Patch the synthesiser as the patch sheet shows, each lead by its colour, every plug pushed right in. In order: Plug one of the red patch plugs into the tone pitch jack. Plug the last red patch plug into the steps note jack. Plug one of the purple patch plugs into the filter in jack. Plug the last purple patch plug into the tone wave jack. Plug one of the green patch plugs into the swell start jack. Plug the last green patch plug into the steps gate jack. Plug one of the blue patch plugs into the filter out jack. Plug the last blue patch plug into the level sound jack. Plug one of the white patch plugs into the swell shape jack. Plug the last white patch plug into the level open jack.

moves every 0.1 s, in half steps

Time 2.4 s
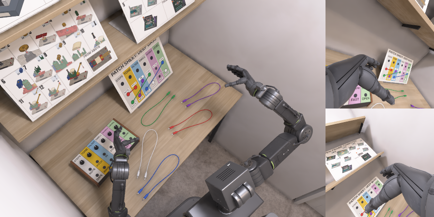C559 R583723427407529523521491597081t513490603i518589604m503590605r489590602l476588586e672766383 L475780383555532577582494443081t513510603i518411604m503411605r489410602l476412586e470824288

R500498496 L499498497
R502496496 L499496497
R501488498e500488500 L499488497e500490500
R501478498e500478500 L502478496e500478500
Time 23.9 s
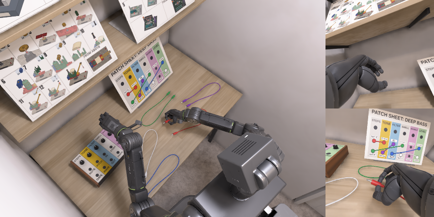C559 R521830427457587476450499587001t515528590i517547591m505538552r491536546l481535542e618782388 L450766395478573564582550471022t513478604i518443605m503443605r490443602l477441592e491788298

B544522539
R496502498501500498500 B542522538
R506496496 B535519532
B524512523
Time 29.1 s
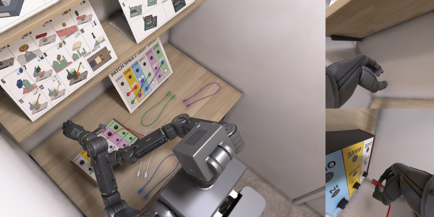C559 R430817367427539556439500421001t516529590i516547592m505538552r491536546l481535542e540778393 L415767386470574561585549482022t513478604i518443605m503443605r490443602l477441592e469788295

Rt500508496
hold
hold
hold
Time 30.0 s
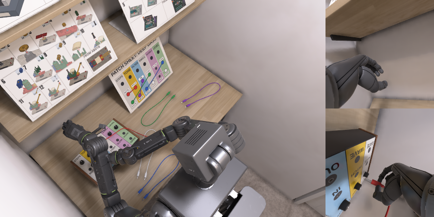C559 R430819367426538556439498421001t515528590i518547592m505538552r491536546l481535542e542781390 L415767386470574561585549482022t513478604i518443605m503443605r490443602l477441592e469788295

R504532502498500510500
R504524500
R503514499
hold
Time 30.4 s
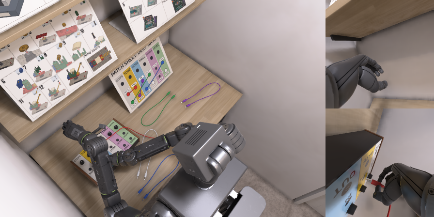C559 R430824367424535555439494421001t515528590i518547592m505538552r491536546l481535542e544786385 L415767386470574561585549482022t513478604i518443605m503443605r490443602l477441592e469788295

hold
hold
hold
R503502499t502508496
R503504499
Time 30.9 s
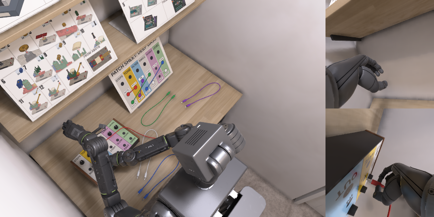C559 R430824367424534555439494421001t515528590i518547591m505538552r491536546l481535542e544786384 L415767386470574561585549482022t513478604i518443605m503443605r490443602l477441592e469788295

R503508499
R503508499
R503508499
R503508499
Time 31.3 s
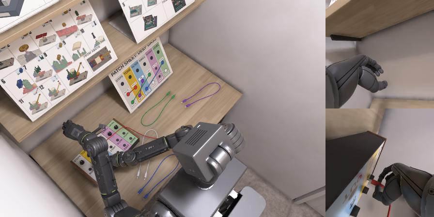C559 R430826367424534555439494421001t516528590i518547591m505538552r491536546l481535542e545787383 L415767386470574561585549482022t513478604i518443605m503443605r490443602l477441592e469788295

R503506499
hold
Rt503510496i500490494
Rt503512494i500488492
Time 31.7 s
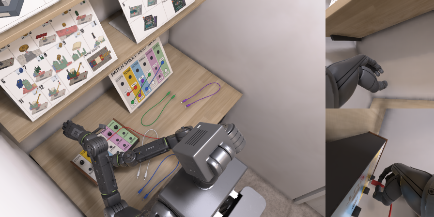C559 R430827367424534555439494421001t515528590i516547591m505538552r491536546l481535542e545787382 L415767386470574561585549482022t513478604i518443605m503443605r490443602l477441592e469788295

Rt503514493i501487491
Rt504516491i503486491
Rt504518490i503484489
Rt504520488i504483488
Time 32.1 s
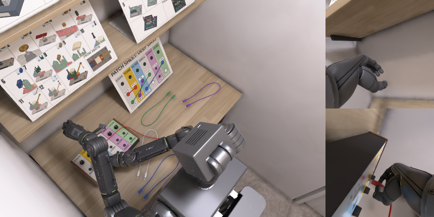C559 R430827367424534555439494421001t515528590i516546591m505538552r491536546l481535542e545787382 L415767386470574561585549482022t513478604i518443605m503443605r490443602l477441592e469788295

hold
R501500498
R500500500
R502502501
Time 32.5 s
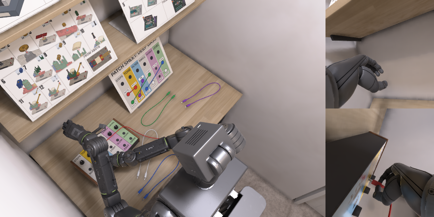C559 R430827368424534555439494421001t515528590i516546591m505538552r491536546l481535542e545787382 L415767386470574561585549482022t513478604i518443605m503443605r490443602l477441592e469788295

R502504501
R504508502
R503510503
R505512504
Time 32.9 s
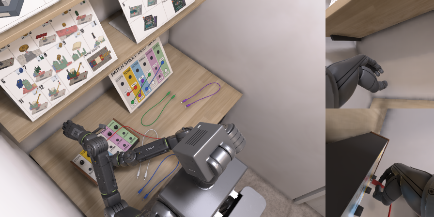C559 R430828368424534555439494421001t515529590i516546591m505538552r491536546l481535542e545788381 L415767386470574561585549482022t513478604i518443605m503443605r490443602l477441592e469788295

R505512504
R505516504
R503520503
R503522503
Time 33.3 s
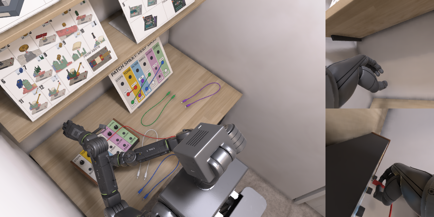C559 R430829368424534555440493421000t514529589i515547591m505538552r491536546l481535542e545789380 L415767386470574561585549482022t513478604i518443605m503443605r490443602l477441592e469788295

R502522505t503518489i504482487
R503524503
R502518505
R504516506
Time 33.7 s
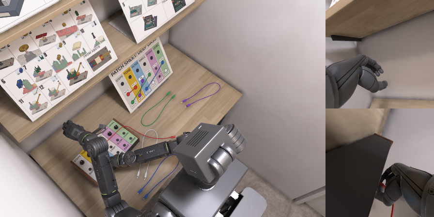C559 R430831368424534555440493421000t511530588i515548591m505538552r491536546l481535542e546790376 L415767386470574561585549482022t513478604i518443605m503443605r490443602l477441592e469788295

hold
hold
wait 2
R503506503t506515492i504483488
R503504503t503507497i502491496
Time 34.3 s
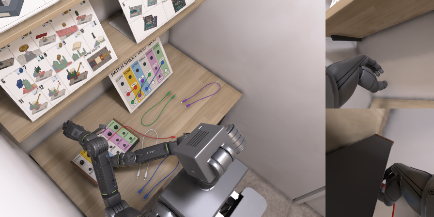C559 R430831368424534555439493421000t510530588i515548591m505538552r491536546l481535542e546790376 L415767386470574561585549482022t513478604i518443605m503443605r490443602l477441592e469788295

R501500503t500499500i500499500
R502494501i500501500
R500490500t500498500i499501500
R501488498t500498500i499501499
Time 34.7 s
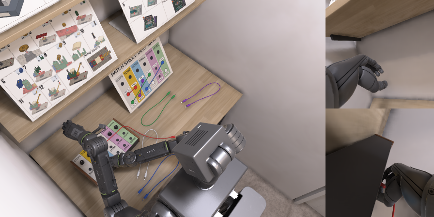C559 R430831368424535555439494421002t510529588i515550592m505538552r491536546l481535542e546790377 L415767386470574561585549482022t513478604i518443605m503443605r490443602l477441592e469788295

R502488496t500496501i499503499
R504490495t502492502i499508499m500499504r500498502l500499503
R508492492t503493502m500499505r500498505l501497504
R513492490t504497501i500504500r500499504l501498505
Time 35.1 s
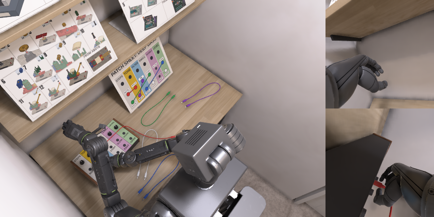C559 R431830367424534555439494421012t511521590i514556591m505537555r491534548l481534545e546789379 L415767386470574561585549482022t513478604i518443605m503443605r490443602l477441592e469788295

R519490486i500501501m500500505r500499506l500500502
R526482481m500500505l501499502
R534462477r500500504l501499502
R538440473m500500503
